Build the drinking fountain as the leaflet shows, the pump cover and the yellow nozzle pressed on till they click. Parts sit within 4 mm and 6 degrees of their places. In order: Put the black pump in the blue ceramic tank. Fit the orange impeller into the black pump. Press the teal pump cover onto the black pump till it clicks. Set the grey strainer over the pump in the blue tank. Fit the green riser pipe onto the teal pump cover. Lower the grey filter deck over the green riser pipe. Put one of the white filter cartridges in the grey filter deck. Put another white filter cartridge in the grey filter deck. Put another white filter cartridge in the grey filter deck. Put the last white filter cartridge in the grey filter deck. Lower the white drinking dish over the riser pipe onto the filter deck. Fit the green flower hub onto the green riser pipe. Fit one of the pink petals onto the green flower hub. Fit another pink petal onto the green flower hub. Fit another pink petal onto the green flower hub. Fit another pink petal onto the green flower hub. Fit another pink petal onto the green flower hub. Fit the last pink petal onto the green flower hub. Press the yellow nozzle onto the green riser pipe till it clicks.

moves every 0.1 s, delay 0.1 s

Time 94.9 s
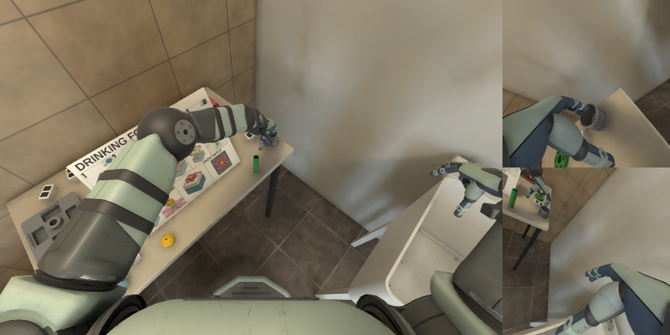C558 R613610302500600499502501600081t513489603i520589604m505590605r492534556e574515278 L516653377500600500450500413076t513505604i520417605m505416605r492466556e466567308 E500557

hold
L495492498500501500500
L490485496500502500500
L482482494500503500500
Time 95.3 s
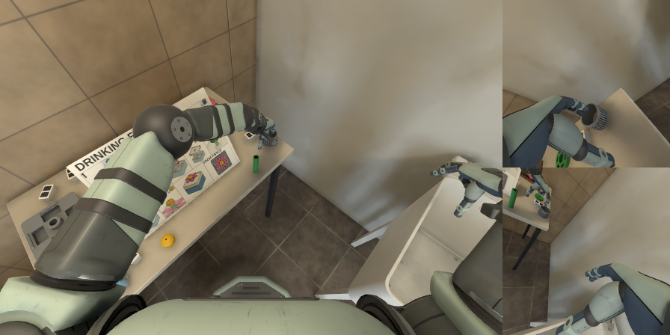C558 R613610302500600499502501600081t513489603i520589604m505590605r492534556e574515278 L515651377500600500449500414076t513505604i520417605m505416605r492466556e465566308 E500557

L475483492500505500500
L471485492500506500500
L472487491500506500500
L478490493500505500500
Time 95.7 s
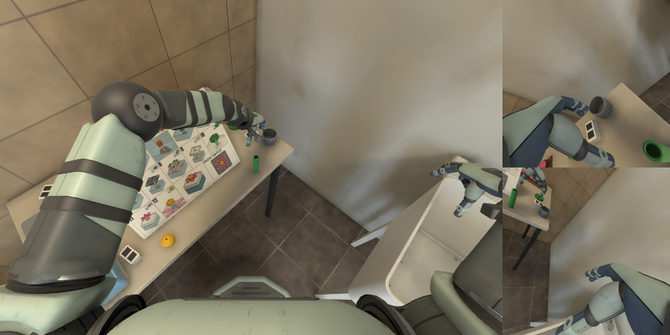C558 R613610302500600499502501600081t513489603i520589604m505590605r492534556e574515278 L505645374500600500443500418076t513505604i520417605m505416605r492466556e456555308 E500557

L484492495500504500500
L491496496e490499500
hold
hold
